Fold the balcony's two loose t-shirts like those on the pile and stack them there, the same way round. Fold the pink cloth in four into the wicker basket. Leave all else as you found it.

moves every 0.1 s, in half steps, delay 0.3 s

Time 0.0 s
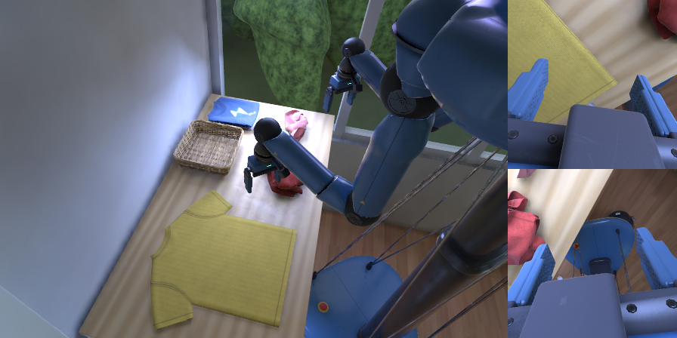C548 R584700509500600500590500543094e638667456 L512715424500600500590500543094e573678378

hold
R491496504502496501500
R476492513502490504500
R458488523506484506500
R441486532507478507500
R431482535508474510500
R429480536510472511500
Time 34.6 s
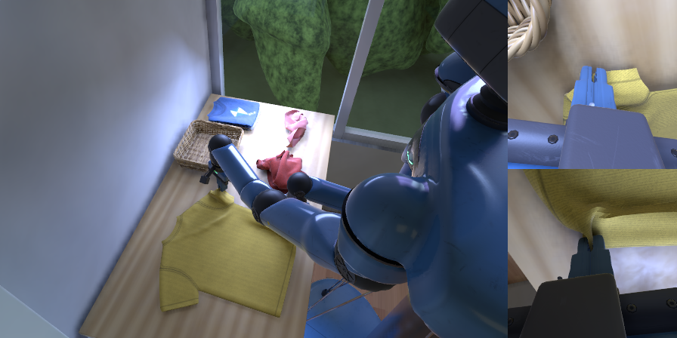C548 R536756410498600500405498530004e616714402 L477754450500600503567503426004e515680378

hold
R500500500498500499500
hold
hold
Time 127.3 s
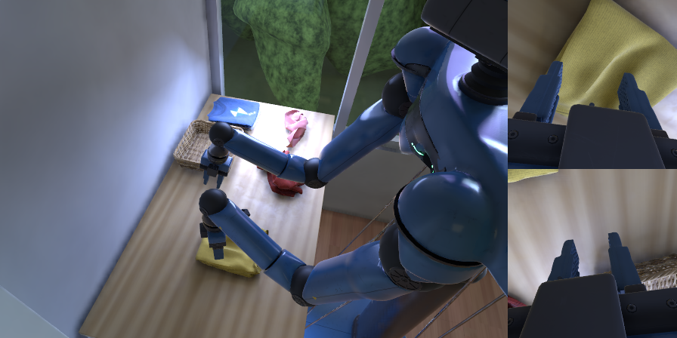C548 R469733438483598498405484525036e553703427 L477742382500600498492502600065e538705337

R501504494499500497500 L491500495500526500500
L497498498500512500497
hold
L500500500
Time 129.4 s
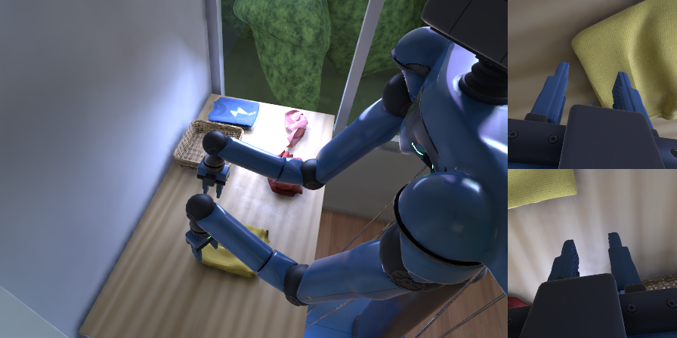C548 R469736430492600496404493526036e551701424 L468742378499600500577501564048e534704337

R502506482499500494500 L492500502503536499500
R502508482499500494500 L492500502503536499500
R502508482499500494500 L491500504504536498496
R503508480499500494500 L491502504504536498500
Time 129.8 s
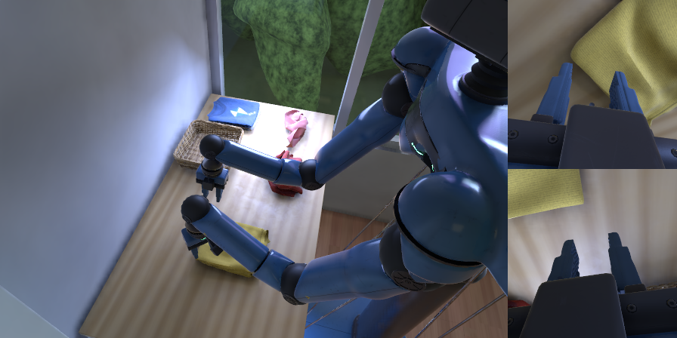C548 R470738426496600494403497526036e549701423 L466742379501600502591499540045e532703337

R501506479498500496500 L491502504504536498497
R501508479498500496500 L491502504504536498500
R502508478499500494500 L491500504503536499500
R502508478499500494500 L492502502503536499500
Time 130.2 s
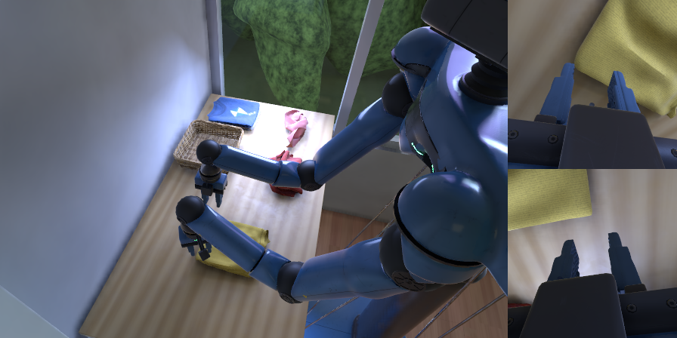C548 R470740422499600493403501526036e548700422 L464743380503600504599496517037e530702338

R501508479499500494500 L492502502504534498497
R502508482 L492500502504528498500
R501506487499500497500 L494500501501520498500
L500500500500510500500
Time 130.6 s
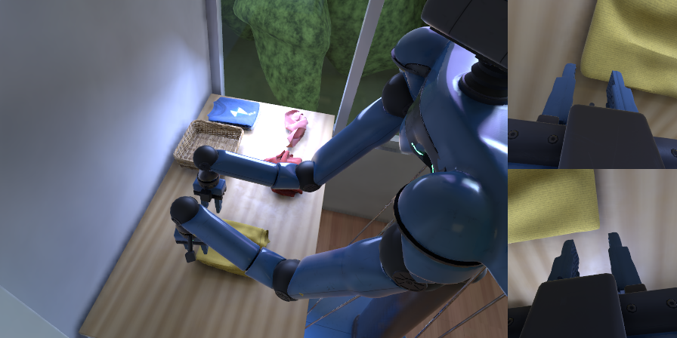C548 R470742417504600492404506526036e546699421 L462743380506600506599495486035e526700338

R499498497
hold
L500500500500500500500
hold
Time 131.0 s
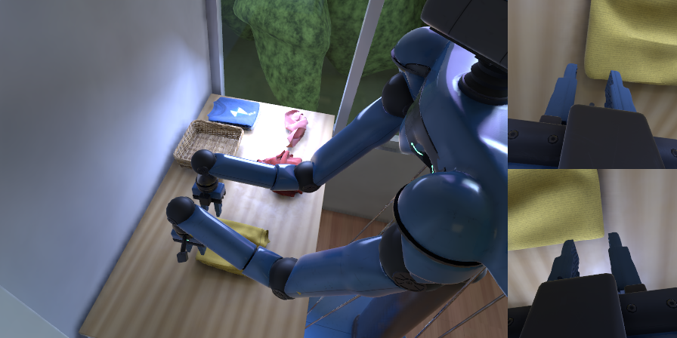C548 R470743415505600492404507526036e546699420 L461743381507600506597494476035e525699339

R500502500 L500500500
R501508498498498499500 L502506504501500498500
R502516497497498498500 L506514506501502494500
R502526497493500496500 L507524507501502491500
R501534494493500493500 L507530507502502489500
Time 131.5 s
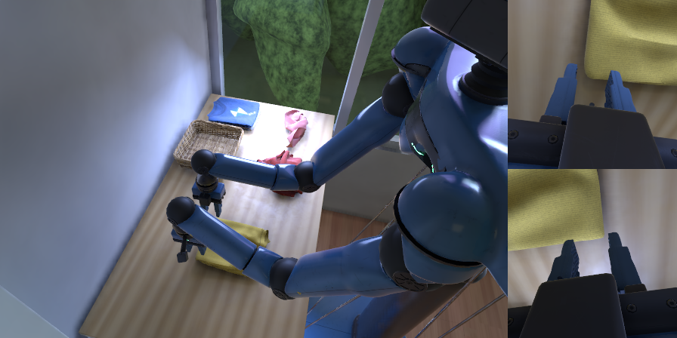C548 R470743415505600492404507526036e546699420 L461743381507600506597494476035e525699339

R500538496494500494500 L506534506502500492500
R501536498 L502534501500500496500
R502528501 L500530500
R502520501501500498500 L500520500
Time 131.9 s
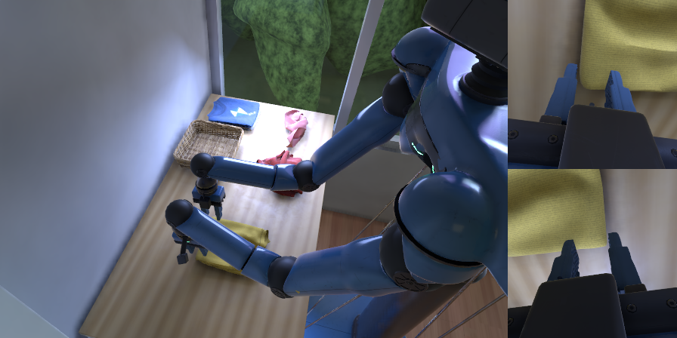C548 R471748414509599488404511524036e545698420 L462748382514599507596488475035e524698340

R502512501 L502510501500500500500
hold
L500500500
hold
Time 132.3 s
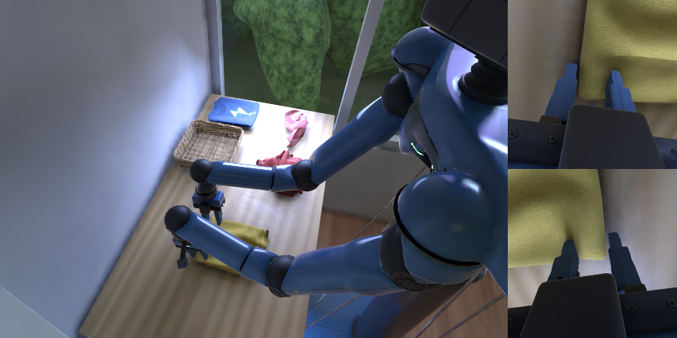C548 R471755414511599487404514524036e545698421 L462755382516599507596486475035e523698340

hold
R501500498 L501502498
R501502498 L503506499
R501504498 L502508501
L502506501
R500502500
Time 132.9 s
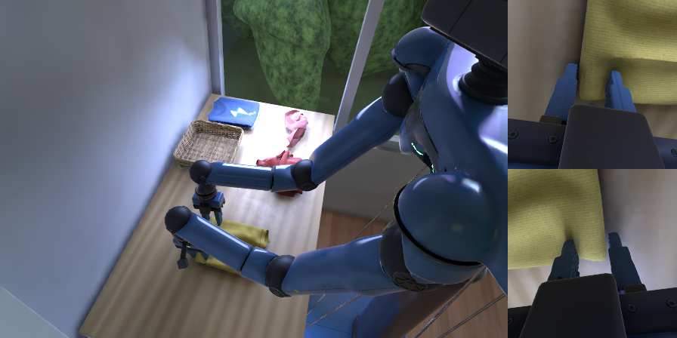C548 R471755414511599487404514524036e545698421 L463756382516599507596486475035e523698340

R500502500 L500502500
R500502500 L500504500
R500502500500500500492 L502504501500500500494
R501502498
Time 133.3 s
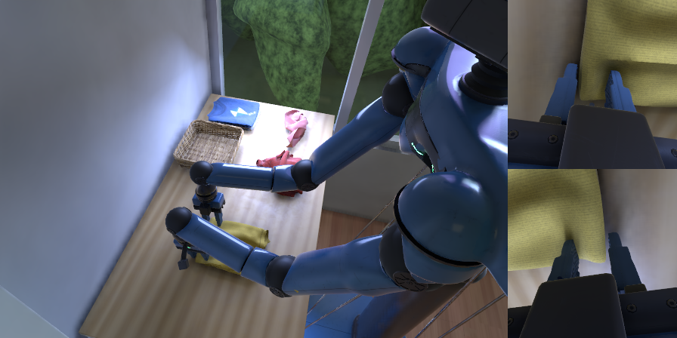C548 R471756414511599487404514524036e545698421 L463756382516599507596486475035e523698340

L503502499
R503500499
R502500501
R500502500 L500504500
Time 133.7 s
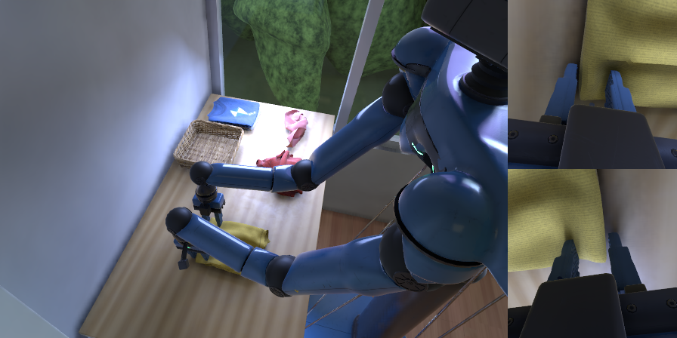C548 R471757414511599487404514524031e545698420 L463757382516599506596486475035e523698340

R500504500
R500504500 L500504500
R500504500500500500494 L500506500500500500493
L502506501
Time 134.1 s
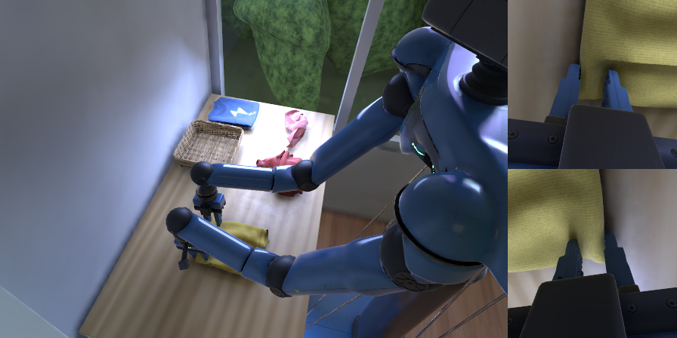C548 R471757414511599487404514524028e545698420 L463757382516598506596486475029e523698340

R502502501
hold
R500504500500500500494 L501504498500500500493
L503504499
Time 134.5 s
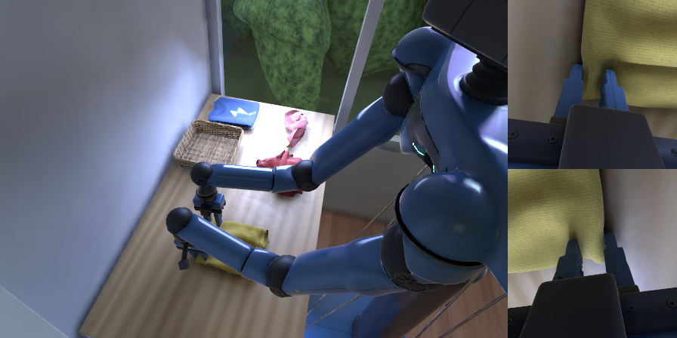C548 R471757413511599487404514524022e545698420 L463757382516598506596486475023e523698340

R503504499500500500493 L503506499500500500493
hold
R503504499500500500496 L503506499500500500495
R503504499
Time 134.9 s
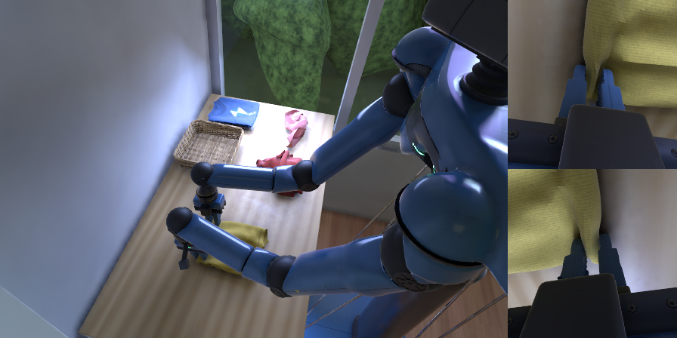C548 R471757413511599487404514524017e545698420 L463757382516598506596486475017e524698340

R504506500 L502508501502500501495
L503506499502500501495
R504504500 L503506499
hold
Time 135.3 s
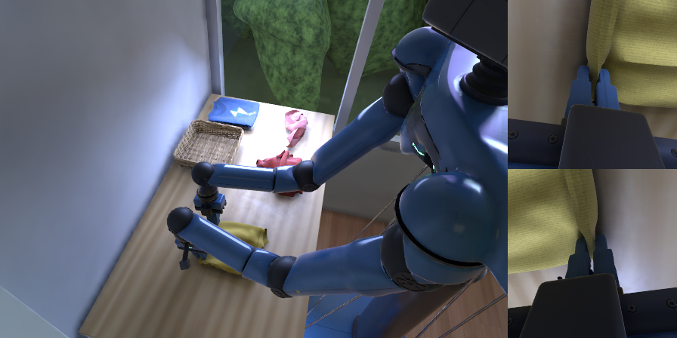C548 R472757413510599486404513524008e546698420 L464757382516599506596486475010e524698340

R502506501 L503506499
hold
hold
hold
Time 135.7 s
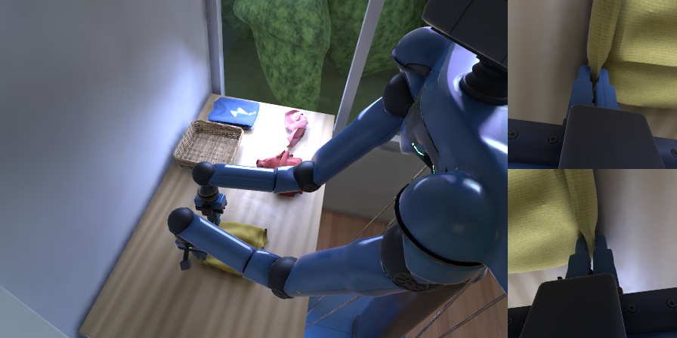C548 R472757413510599486404513524008e546699420 L464757382516599507596487475007e525699339

hold
hold
L502504501
hold
L500506500
hold
hold
R502506501
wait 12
R502508501
R502506501
hold
hold
hold
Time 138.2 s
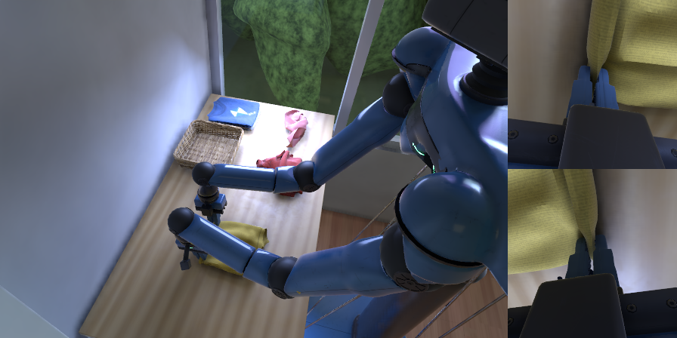C548 R472757413510599486404513524008e546699420 L464757382516599507596487475007e525699339

hold
hold
hold
hold
hold
R502504501
hold
hold
hold
R502506501
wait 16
R502504501 L503502499
R504494500502500504500 L506492499501500506500
R509480501504500509500 L508480498503500511500
R515464498506502518500 L517464496504498517500
R520450494507502523500 L522452495505498522500
R525446494506500525500 L525446494506500525500
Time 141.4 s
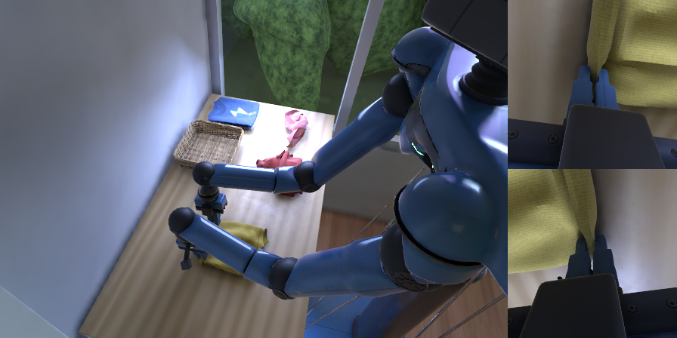C548 R473756413509599487404512524008e547700420 L465756382514599507596488475007e526700339

R525448494505500522500 L526446492506500525500
R525448494505500522500 L526448492505500522500
R525448494505500522500 L523448493505500522500
R525448494505500522500 L522446495507500523500
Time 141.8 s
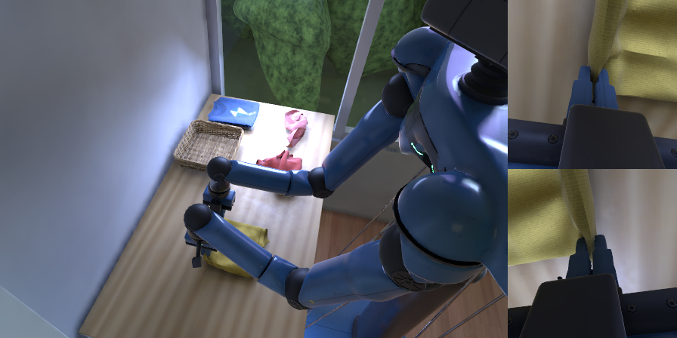C548 R477746412493599491403495525007e559705419 L469746381499599511597504475007e536705334

R523446493507500523500 L522446495507500523500
R522444495507500523500 L522444495506502525500
R519444495507500523500 L519444495504500524500
R514442497507500523500 L514444497505500522500
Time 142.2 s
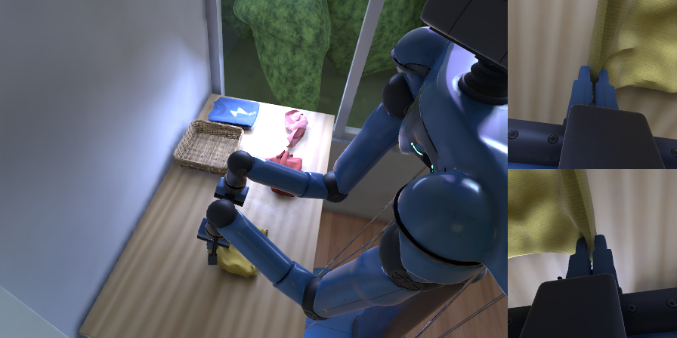C548 R483733411474596496406476525007e572710418 L475733379479596516594524476007e548710328

R511440497504500524500 L511442497507500523500
R508440498505500522500 L508440498507500523500
R506442499505500522500 L506440499505500522500
R504452498504500517500 L503450499503500518500
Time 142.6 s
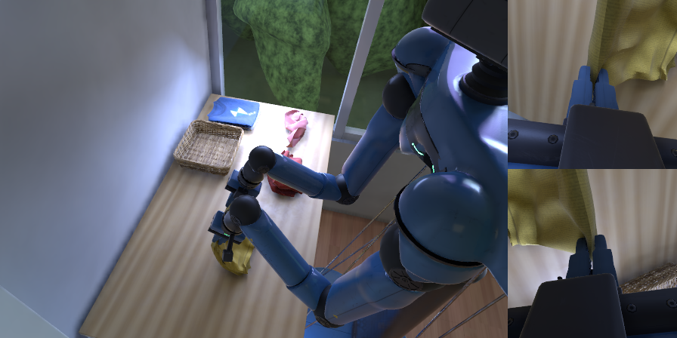C548 R486722410459591500411460523007e577711418 L478722379464591520589540477007e553711326

R502464501504500512500 L502464501502500513500
R499480502 L500482500
L500496500501500503500
L498500499
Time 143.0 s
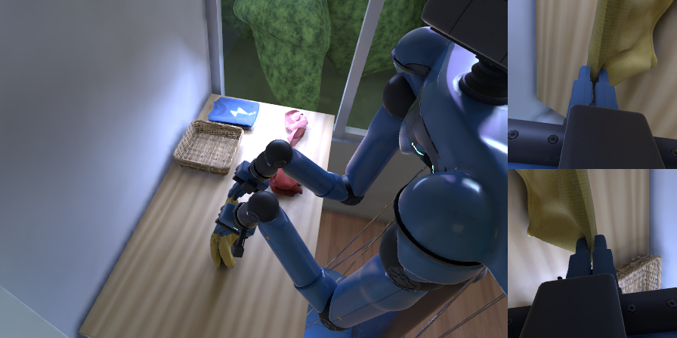C548 R488709409445584503419446522007e581711418 L480709378450583523581554479007e556711325

hold
R501500498
R501498498 L502498501
R500490500e502490501 L500490500e501490498
